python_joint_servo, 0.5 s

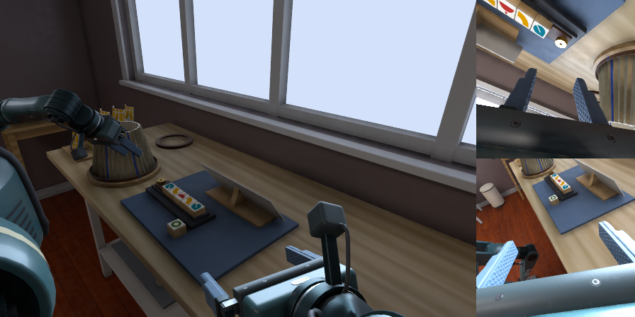R joints -13 58 43 119 -52 86 -46, 332 -307 224, 27 88 -40, 95 -31 -2, 110. L joints 85 73 -71 141 -120 87 -93, 421 264 181, 67 5 -74, -28 94 -18, 50. Torso joints 290. Base. Camera 128 -500 502, 62 67 -41, 74 -68 0
right.servo_j([-0.230, 1.013, 0.748, 2.075, -0.904, 1.505, -0.803])
right.gripper.move(0.110)
left.servo_j([1.482, 1.278, -1.243, 2.469, -2.092, 1.511, -1.629])
left.gripper.move(0.050)
torso.move(0.290)
base.move(0.000, 0.000, 0.000)

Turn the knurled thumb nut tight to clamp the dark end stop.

finish()
